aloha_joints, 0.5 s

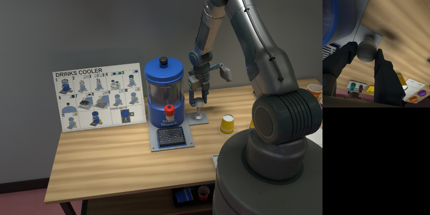R joints 2 50 106 -15 23 -168, 560 -46 115, 2 -10 -99, -1 -99 10, 48. Torso joints 254. Base. Camera -355 441 936, 74 -22 -64, -33 -94 -6
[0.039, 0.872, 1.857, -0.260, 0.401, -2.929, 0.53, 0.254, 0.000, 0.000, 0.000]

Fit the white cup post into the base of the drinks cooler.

[0.034, 0.878, 1.846, -0.164, 0.485, -2.179, 0.42, 0.254, 0.000, 0.000, 0.000]
